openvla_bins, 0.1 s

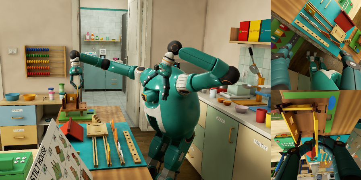R -411 -21 1723, 11 99 -11, 97 -8 22, 0, tips 0 -7 145, 12 9 146, -12 9 146. L 95 2 1234, -41 89 22, -64 -45 62, 126, tips 0 75 145, 12 -73 147, -12 -73 147. Base. Camera 578, 3 -98 -21

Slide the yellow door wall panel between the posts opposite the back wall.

128 130 128 128 128 128 0 128 128 128 128 128 128 128 128 128 128 128 128 128 128 128 255 128 128 128 128 128 128 128 128 128 128 128 128
